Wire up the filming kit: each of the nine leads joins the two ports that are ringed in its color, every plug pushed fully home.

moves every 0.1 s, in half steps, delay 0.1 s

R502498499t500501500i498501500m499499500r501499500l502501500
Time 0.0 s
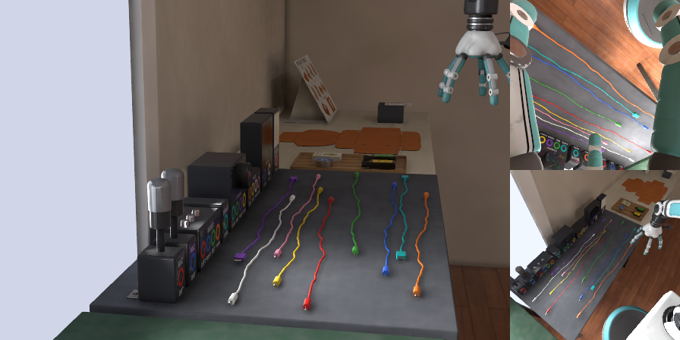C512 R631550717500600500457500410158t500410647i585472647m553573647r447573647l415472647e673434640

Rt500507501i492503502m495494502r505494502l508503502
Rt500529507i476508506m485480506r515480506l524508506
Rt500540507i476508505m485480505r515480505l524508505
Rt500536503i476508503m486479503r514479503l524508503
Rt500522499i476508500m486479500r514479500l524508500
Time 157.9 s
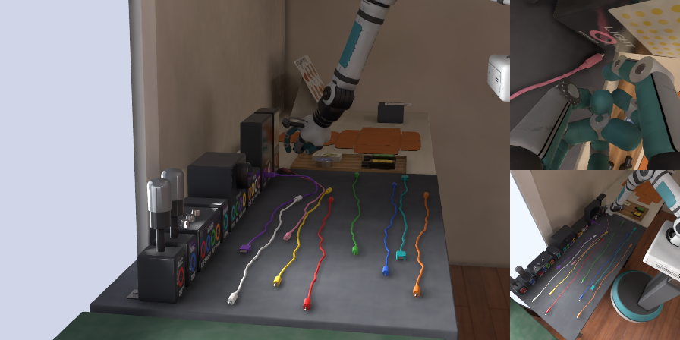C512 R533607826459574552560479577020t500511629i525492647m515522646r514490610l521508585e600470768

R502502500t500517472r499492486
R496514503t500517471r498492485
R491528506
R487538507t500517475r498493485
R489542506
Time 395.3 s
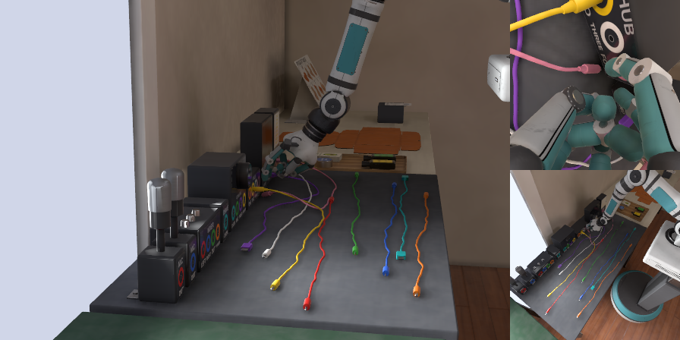C512 R517610756441579517503481598025t500517625i525492649m515521649r515490603l522508580e591465739

R529490480503530507500i500500498
R525492481503530507500i502500499
R521492484503528506500m501501499
R518492488503522506500
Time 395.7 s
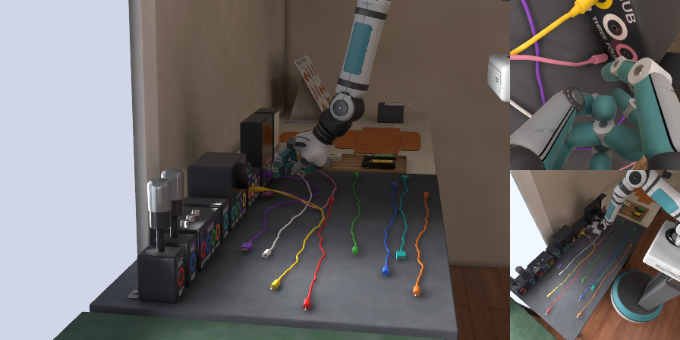C512 R522608753442576529522480595025t500517625i524492647m515521647r516490603l522508579e590464732

R515494491503514504500
R507496497500508502500
hold
hold
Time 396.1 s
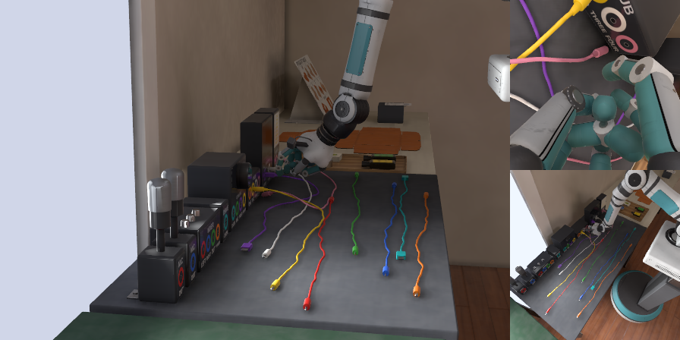C512 R524607751444574536532480593025t500517625i525492647m515522646r516490603l522508579e590463728

hold
R498502500499504496500
R492506500497508493500
R483510497491512487500
R477512496489514486500
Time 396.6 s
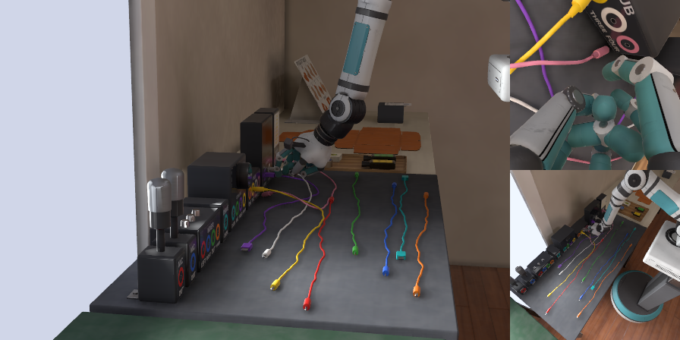C512 R523609751448577537535480592025t500517625i525492647m515522646r516490603l522508579e590464727

R477514494487516486500
R479518496487514486500
R483522497490510490500
R487522498495508493500
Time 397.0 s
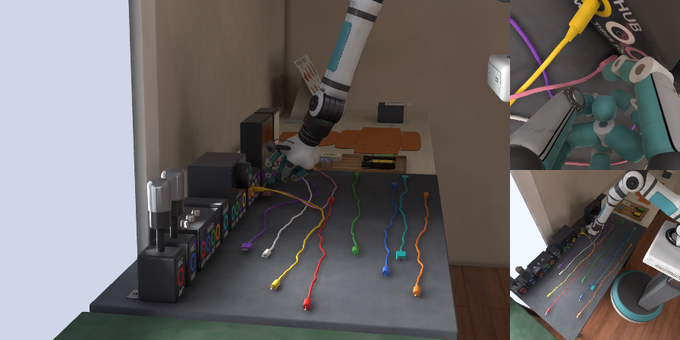C512 R517613750460585534543484589025t500517625i525492647m515522646r516490602l522508579e588468727

R494524501497504496500
R498520502
R503512504
R502502502
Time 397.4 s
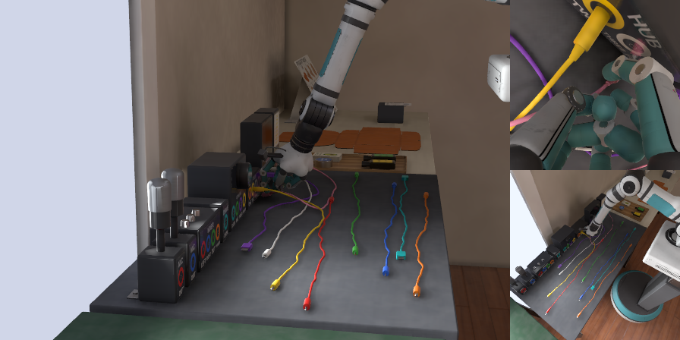C512 R516618750464587534544484588026t500517624i525492647m515522646r516490602l522508579e586472727

hold
hold
Ri498501499m499498500
Ri490503500m494491500
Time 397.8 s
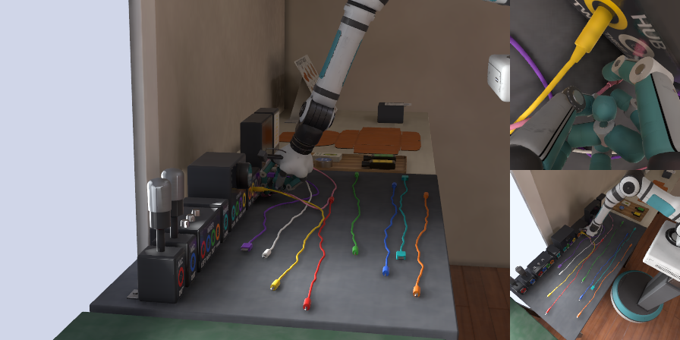C512 R516618750463587534544484588026t500517624i525492647m515522646r516490602l522508579e586473727

hold
Ri490503500m494491500
Ri493502499m496494500
hold
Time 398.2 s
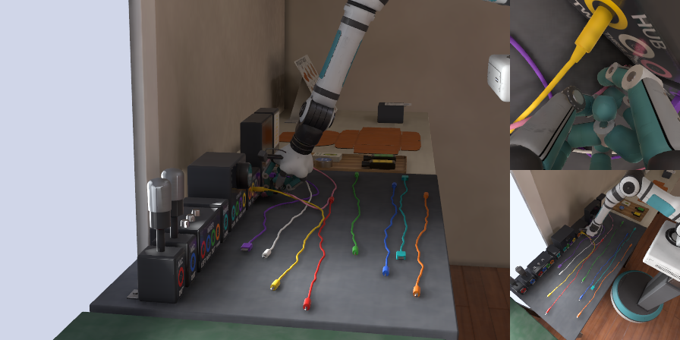C512 R516618750463587534544484588019t500517624i515495647m509513647r516490602l522508579e586473727

hold
hold
hold
hold
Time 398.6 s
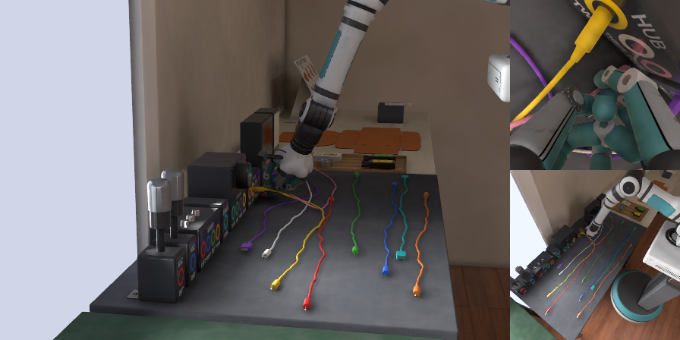C512 R516618750463587534544484588017t500518625i513494647m507511647r516490602l522508579e586473727

R511498504500506500500
R522498506500514500500
R530500507500518500500
R534500508500518500500
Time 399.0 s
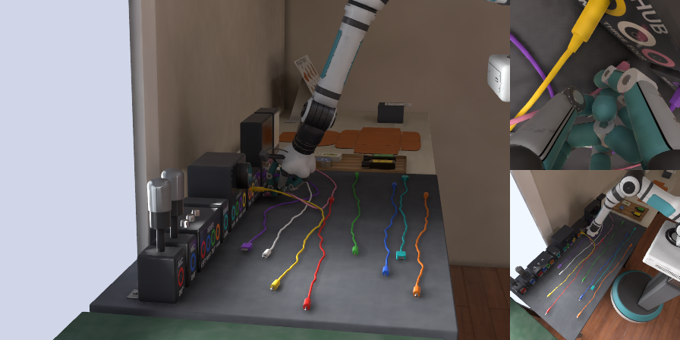C512 R519618750466587536550484585017t500518624i513494647m507511647r516490602l522508579e586472727

R537502511500518500500
R533502512500518502500
R531504514500516502500
R529504515502512502500
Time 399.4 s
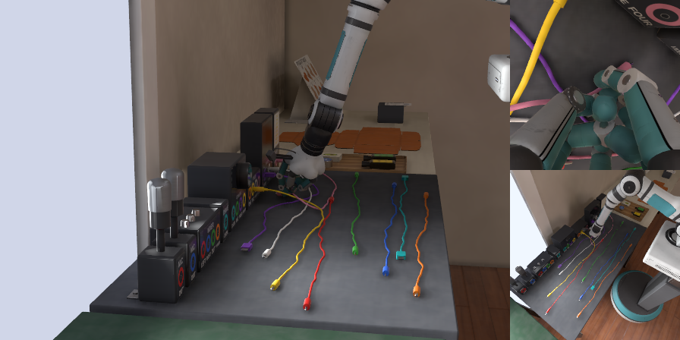C512 R527619753471586541562485577018t500518624i513494647m507511647r516489602l522508578e586471726

R529506513502510500500i498502499
R527506511502510500500
R516502509
R507500505
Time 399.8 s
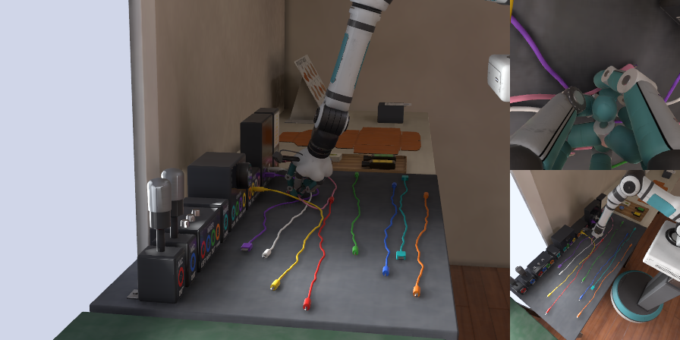C512 R531620755473586544567484573018t500518623i513495647m507511647r516489602l523508578e586472726

hold
hold
Ri503500500m503503500
Ri510498500m506508500
Ri510498500m506508500
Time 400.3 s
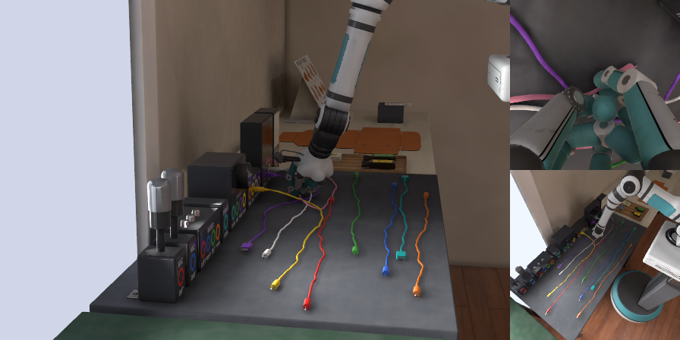C512 R532620755473586544567484572018t500518623i513495647m507511647r516489601l523508578e586472727

Ri510498500m506509500
Rm504505500
Ri503499500
hold
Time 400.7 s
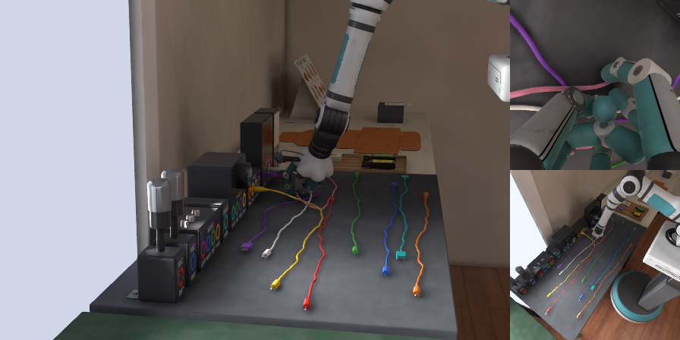C512 R532620755473586544567484572026t500518624i524492647m514521647r516489601l523508578e586472727

hold
hold
R502480502502502502500
R500462500505504505500
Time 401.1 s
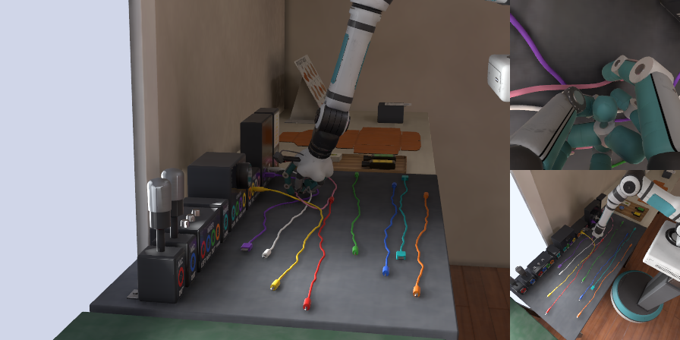C512 R532620755473586544567484572027t500518624i525492647m515521647r516489601l523508578e587471726

R498458500514506510500
R498462500520508510500
R498468500520508510500
R498476500516506509500
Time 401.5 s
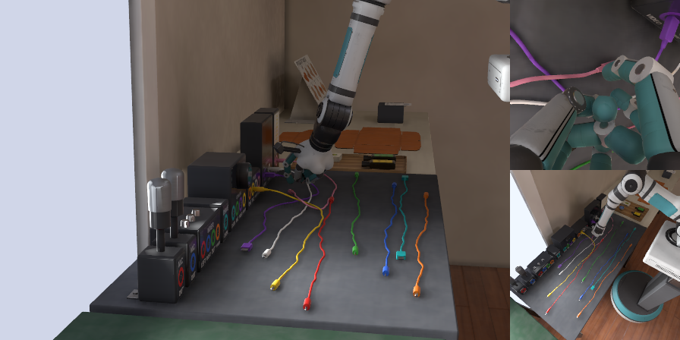C512 R531611755470578554572481567027t500518623i525492647m515521647r516489601l523508578e588468722

R500488502
R500496502502502502500
hold
R502498502
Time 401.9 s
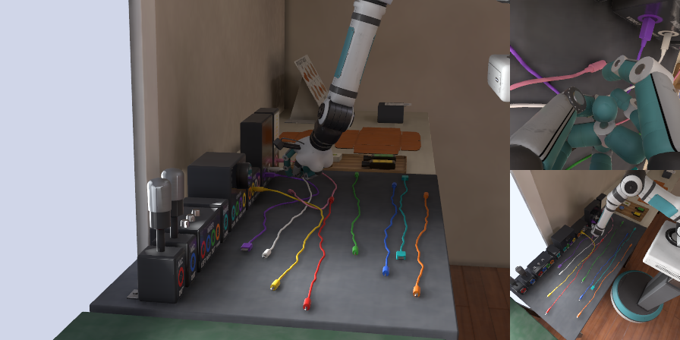C512 R530609756469574559574479564027t500518623i525492647m515521647r516489601l523508578e588468720

Rt500508488r494496508
Rt500482517r492499512
Rt500482511r492499512
Rt500484507r492501512
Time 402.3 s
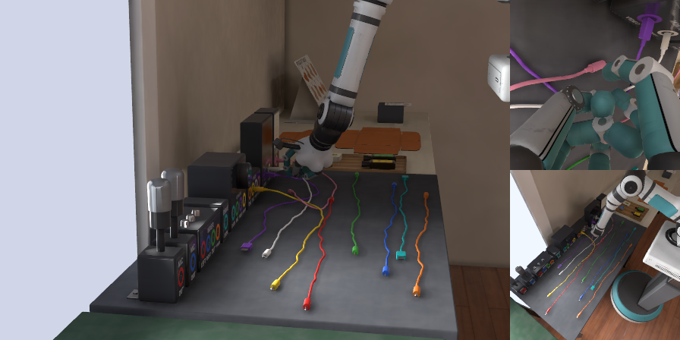C512 R530609756469574559574479564020t500510633i525492647m515521647r513488610l522507584e588468720

Rt500483506r496501509
Rt500483505r498502508
Rt500485504r499502508
Rt500492501r499503507
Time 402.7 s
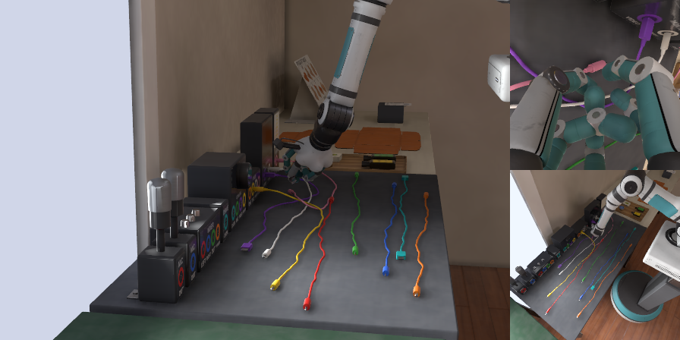C512 R530609756469574559574479564019t500486640i525492647m515521647r507490623l520507592e588468720

Rt500497500r498503507
Rt500497502r498502506
Rt500492506
Rr499501502
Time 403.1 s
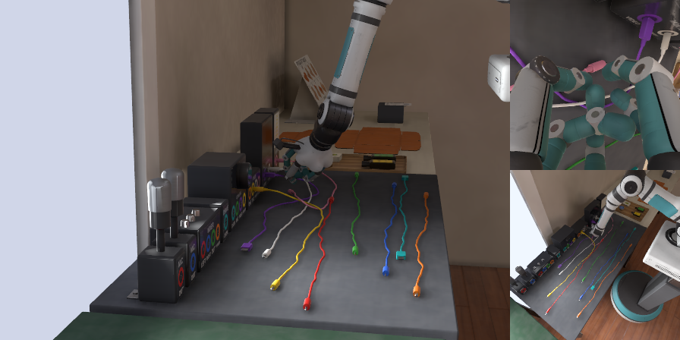C512 R530609756469574559574479564021t500480643i525492647m515521647r505493631l520507593e588468720

hold
Rt500509501r504495491
Rt500523493r507491486
Rt500532481r507491485
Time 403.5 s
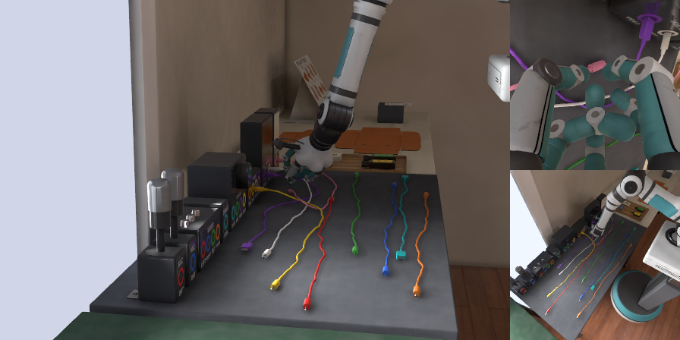C512 R530609756469574559574479564022t500481647i525492647m515521647r507491627l520507593e588468720

Rt500533470r505494487
Rt500529468r502494488
Rt500524471r500494489
Rt500522468r499493488
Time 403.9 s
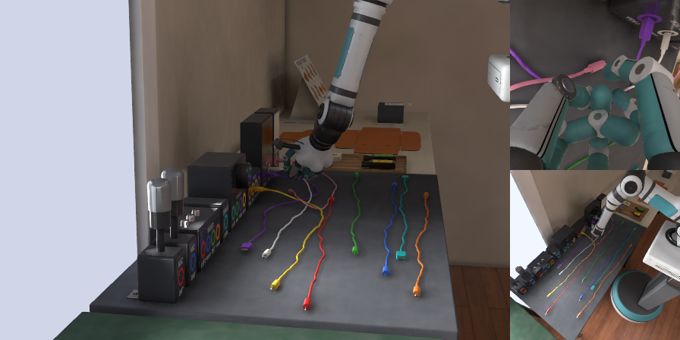C512 R530609756469574559574479564019t500508631i525492647m515521647r514489615l521507588e588468720

Rt500520470r499493488
Rt500519474r499493488
Rt500518474r499493487
Rr499493487
Rt500518473r499493486
Rt500518472r499492486
R502500502r499492485
R499504506500504500500t500517475
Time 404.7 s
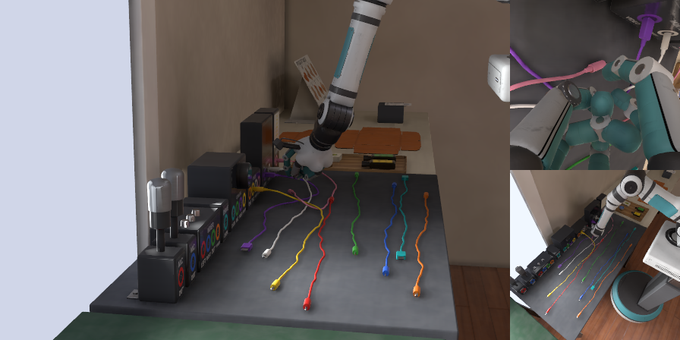C512 R530609756469574559574479564020t500511628i525492647m515521647r514490609l521508585e588468720

R496510511502510502500r498493485
R491516516505518503500
R488522521505522503500t500516475
R488526521504524501500t500516474r498492486
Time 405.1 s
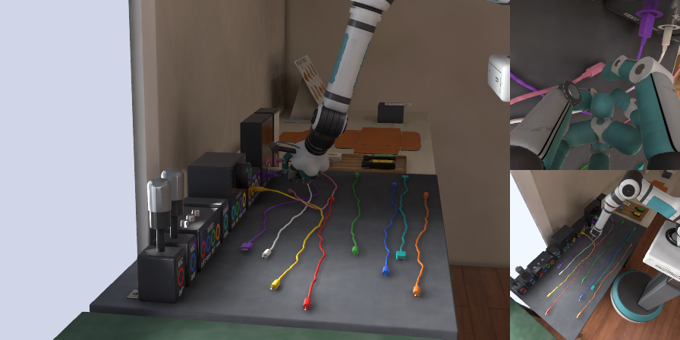C512 R528613759476572565581479554021t500512628i525492647m515521647r514491607l521508584e585474720

R490530520506522501500t500516473
R494530513504514501500t500516473
R498526509502508502500t500516476
R499522506t500516476
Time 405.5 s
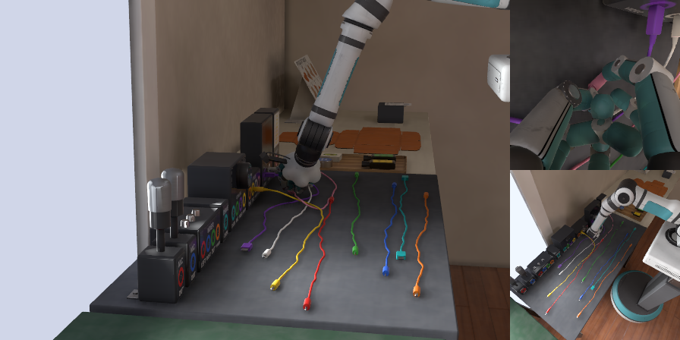C512 R526619762483570569587478544021t500512627i525492647m515521647r514490606l521508583e583484720

R502522502
R502512500t500516475
Rt500516474
Rt500516473
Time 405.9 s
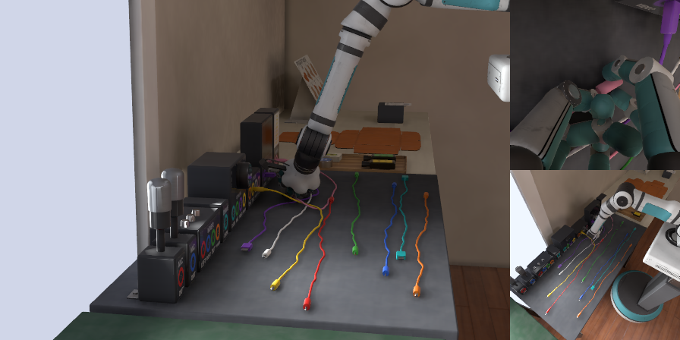C512 R526623762483570569587478543021t500512627i525492647m515521647r514491606l521508583e582487720

hold
Rt500516476
R503500504
R501500504504500501500
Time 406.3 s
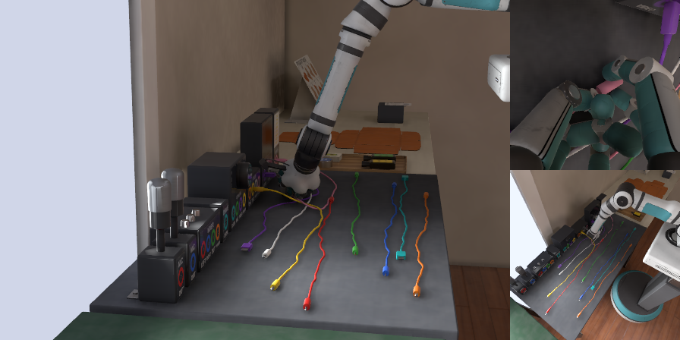C512 R526623762483570569587478543021t500512627i525492647m515521647r514490606l521508582e582487720

R499502506507500503500t500516475
Rt500516474
Rt500515473
hold
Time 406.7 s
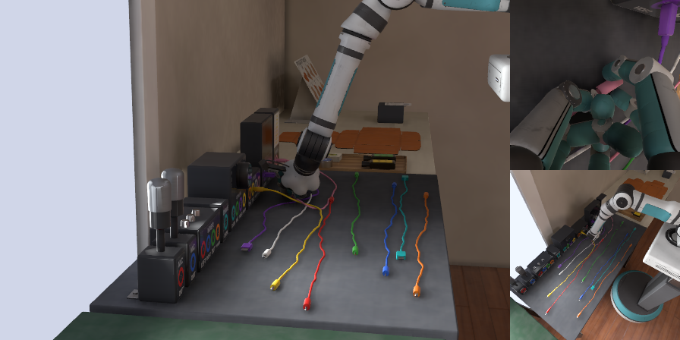C512 R526623762483568571587478543021t500512626i525492647m515521647r514490606l522508582e582488720

Rt500515476
Ri490503500m494491500r498493488
hold
Rt500515475i490503499m494491499
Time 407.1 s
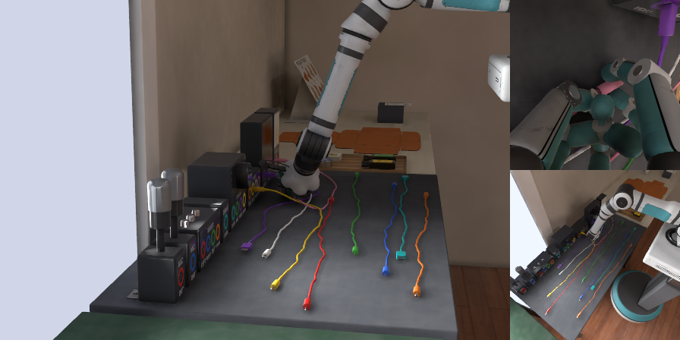C512 R526623762482568571588478543018t500513627i520493648m512517648r514490605l522508582e582488720

Rt500515474i488505498m494491498
Ri488506497m492487496
Ri486507495m492486494
Rt500516475i483510490m492482490
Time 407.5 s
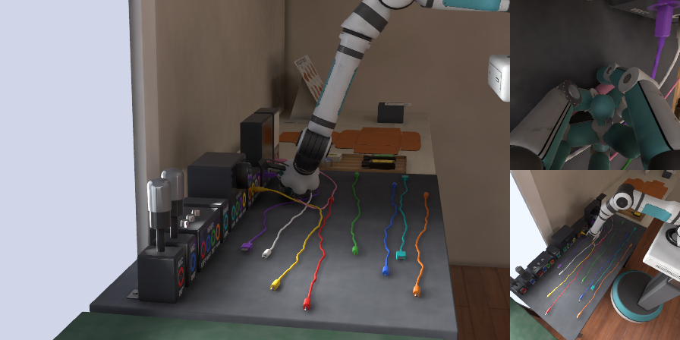C512 R526622762482567572588478543016t500512626i517493650m509516650r514490605l522508582e582488720

Rt500516476m492480489
Ri486511490m494479488
Ri488512491m496479489
Rt500515474i489513491m498478488
